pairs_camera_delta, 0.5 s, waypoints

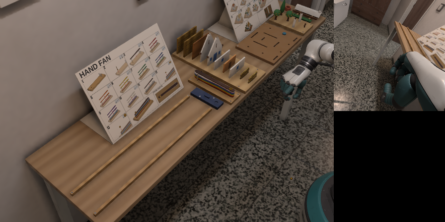R 491 -43 1479, -12 86 50, -82 20 -54, 11, tips 17 28 107, 17 66 108, 7 43 74, -10 41 66, -21 39 59. Base. Camera 1866, 0 -70 -72

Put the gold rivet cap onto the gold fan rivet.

position x=-48 y=+51 z=+4 rotation rx=-20.5 ry=-3.6 rz=+10.2 grip=+1 thumb thumb_x=+0 thumb_y=+0 thumb_z=+0 index index_x=+0 index_y=+0 index_z=+0 middle middle_x=+0 middle_y=+0 middle_z=+0 ring ring_x=+0 ring_y=+0 ring_z=+0 little little_x=+0 little_y=+0 little_z=+0 | base forward=+0 left=+0 turn_left=+0.0
